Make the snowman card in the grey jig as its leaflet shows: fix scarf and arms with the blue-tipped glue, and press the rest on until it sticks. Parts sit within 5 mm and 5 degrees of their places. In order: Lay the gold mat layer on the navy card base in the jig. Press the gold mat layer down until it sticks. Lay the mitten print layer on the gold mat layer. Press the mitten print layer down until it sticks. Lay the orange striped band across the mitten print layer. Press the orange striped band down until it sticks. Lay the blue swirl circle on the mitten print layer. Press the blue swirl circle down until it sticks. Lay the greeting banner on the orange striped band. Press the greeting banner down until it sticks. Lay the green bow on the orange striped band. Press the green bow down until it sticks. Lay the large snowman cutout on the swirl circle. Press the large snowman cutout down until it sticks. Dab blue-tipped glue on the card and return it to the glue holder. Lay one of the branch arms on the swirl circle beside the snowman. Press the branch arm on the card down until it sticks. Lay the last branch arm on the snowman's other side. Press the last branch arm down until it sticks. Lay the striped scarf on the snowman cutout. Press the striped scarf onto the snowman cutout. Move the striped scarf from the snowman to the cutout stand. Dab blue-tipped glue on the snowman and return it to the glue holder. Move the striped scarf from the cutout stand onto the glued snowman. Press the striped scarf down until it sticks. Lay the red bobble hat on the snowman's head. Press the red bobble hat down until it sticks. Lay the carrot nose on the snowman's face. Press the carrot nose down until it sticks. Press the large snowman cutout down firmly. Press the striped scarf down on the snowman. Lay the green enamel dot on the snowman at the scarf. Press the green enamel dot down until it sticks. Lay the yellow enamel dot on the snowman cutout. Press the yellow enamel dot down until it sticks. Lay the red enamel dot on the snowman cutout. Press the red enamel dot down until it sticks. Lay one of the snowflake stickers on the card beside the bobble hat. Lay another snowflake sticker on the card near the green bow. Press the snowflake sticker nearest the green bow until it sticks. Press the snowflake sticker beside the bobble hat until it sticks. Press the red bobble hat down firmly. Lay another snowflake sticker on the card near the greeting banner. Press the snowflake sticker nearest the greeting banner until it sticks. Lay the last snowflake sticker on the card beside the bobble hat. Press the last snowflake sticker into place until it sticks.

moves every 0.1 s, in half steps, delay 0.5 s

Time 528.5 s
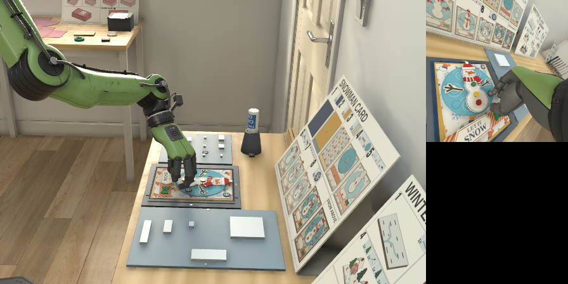C527 R485649501495600496565500424020t515529624i523564626m506565625r490540566e419574476

hold
Ri501503501
hold
hold
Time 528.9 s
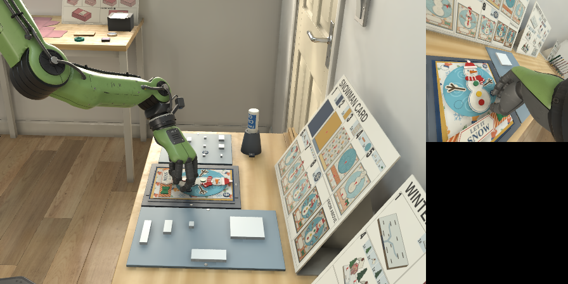C527 R486651502495600497565501424019t515529624i523563625m506565625r490540566e420574477

hold
R504494502500500500500i501503502
R515482500496502498500
R543480498495508502500
R566486495493514506500i499498499
R575494495496516509500
